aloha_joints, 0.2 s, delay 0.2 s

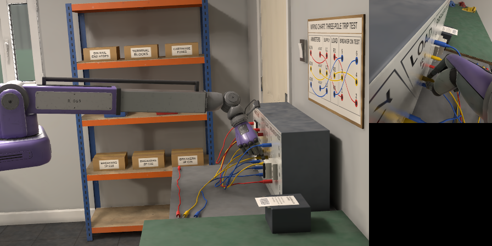R joints 8 84 289 -35 -71 122, 875 -218 933, 48 -2 -88, -36 -92 -18, 0, tips 12 40 121, 16 61 122, 7 33 70, -8 29 64, -17 31 57. Torso joints 697. Base. Camera 26 -1797 1391, 33 93 -18, 94 -34 -5
[0.140, 1.473, 0.289, -0.602, -1.246, 2.128, 0.00, 0.012, 0.040, 0.121, 0.016, 0.061, 0.122, 0.007, 0.033, 0.070, -0.008, 0.029, 0.064, -0.017, 0.031, 0.057, 0.697, 0.000, 0.000, 0.000]

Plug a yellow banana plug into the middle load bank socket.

[0.140, 1.472, 0.284, -0.602, -1.238, 2.128, 0.00, 0.024, 0.068, 0.106, 0.022, 0.030, 0.109, 0.007, 0.033, 0.070, -0.009, 0.029, 0.063, -0.016, 0.031, 0.057, 0.697, 0.000, 0.000, 0.000]
